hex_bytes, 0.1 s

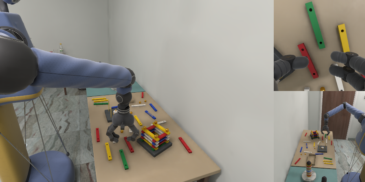R -46 574 651, 0 100 1, -100 0 3, 41, tips 0 -32 158, 15 31 161, -15 31 160. Base. Camera 644, 2 40 92, 100 -5 0

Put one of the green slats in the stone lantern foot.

9177D583D80A80770ABB3800800800800800800800800800800800800
